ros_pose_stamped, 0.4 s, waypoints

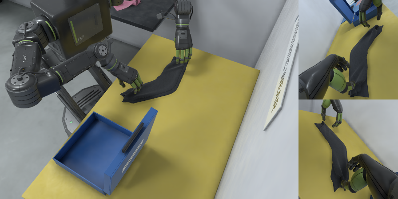R 385 -30 65, 3 1 -100, 83 56 3, 42, tips 15 18 124, 21 75 125, 4 75 125, -13 75 122, -28 77 109. L 429 250 66, 3 -3 -100, -69 72 -4, 43, tips 15 -18 124, 21 -76 125, 4 -76 125, -12 -76 122, -28 -78 109. Base. Camera 921 -498 906, -40 44 -80, 74 67 0
right_pose: {position: {x: 0.3847, y: -0.0302, z: 0.0654}, orientation: {x: 0.469, y: 0.883, z: 0.009, w: 0.011}}
right_gripper: {position: 0.0417}
right_thumb: {thumb_x: 0.0149, thumb_y: 0.0182, thumb_z: 0.1240}
right_index: {index_x: 0.0207, index_y: 0.0747, index_z: 0.1251}
right_middle: {middle_x: 0.0043, middle_y: 0.0751, middle_z: 0.1253}
right_ring: {ring_x: -0.0127, ring_y: 0.0755, ring_z: 0.1218}
right_little: {little_x: -0.0278, little_y: 0.0773, little_z: 0.1091}
left_pose: {position: {x: 0.4287, y: 0.2495, z: 0.0664}, orientation: {x: -0.374, y: 0.927, z: -0.018, w: 0.010}}
left_gripper: {position: 0.0433}
left_thumb: {thumb_x: 0.0148, thumb_y: -0.0176, thumb_z: 0.1242}
left_index: {index_x: 0.0211, index_y: -0.0758, index_z: 0.1254}
left_middle: {middle_x: 0.0040, middle_y: -0.0760, middle_z: 0.1249}
left_ring: {ring_x: -0.0123, ring_y: -0.0764, ring_z: 0.1218}
left_little: {little_x: -0.0278, little_y: -0.0783, little_z: 0.1091}
base: {forward: 0.0000, left: 0.0000, turn_left: 0.000}

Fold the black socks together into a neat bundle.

right_pose: {position: {x: 0.3856, y: -0.0265, z: 0.0702}, orientation: {x: 0.294, y: 0.956, z: 0.014, w: 0.008}}
right_gripper: {position: 0.0419}
right_thumb: {thumb_x: 0.0150, thumb_y: 0.0180, thumb_z: 0.1240}
right_index: {index_x: 0.0207, index_y: 0.0747, index_z: 0.1250}
right_middle: {middle_x: 0.0043, middle_y: 0.0752, middle_z: 0.1253}
right_little: {little_x: -0.0278, little_y: 0.0775, little_z: 0.1091}
left_pose: {position: {x: 0.4345, y: 0.2346, z: 0.0717}, orientation: {x: -0.189, y: 0.982, z: -0.019, w: 0.008}}
left_gripper: {position: 0.0435}
left_thumb: {thumb_x: 0.0149, thumb_y: -0.0174, thumb_z: 0.1242}
left_index: {index_x: 0.0211, index_y: -0.0759, index_z: 0.1254}
left_little: {little_x: -0.0278, little_y: -0.0785, little_z: 0.1091}
